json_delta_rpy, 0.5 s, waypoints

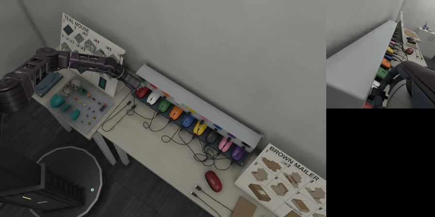R 283 -597 136, 22 -33 -92, -76 -64 4, 4, tips 14 26 91, 15 50 92, 6 37 55, -8 34 50, -16 30 49. Base. Camera -418 -574 1293, 43 -9 -90, -17 -99 2

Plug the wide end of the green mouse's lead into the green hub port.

{"arm": {"position": {"x": 6.3, "y": -5.0, "z": 0.2}, "rotation": {"roll": -0.2, "pitch": -0.4, "yaw": -0.5}, "grip": 0.00, "thumb": {"thumb_x": 4.3, "thumb_y": 23.5, "thumb_z": -16.8}, "index": {"index_x": 5.0, "index_y": -22.7, "index_z": -18.5}, "middle": {"middle_x": 0.0, "middle_y": 0.0, "middle_z": 0.3}, "ring": {"ring_x": -0.1, "ring_y": 0.0, "ring_z": -0.5}, "little": {"little_x": 0.4, "little_y": 0.3, "little_z": 0.0}}, "base": {"forward": 0.1, "left": -0.1, "turn_left": 0.0}}
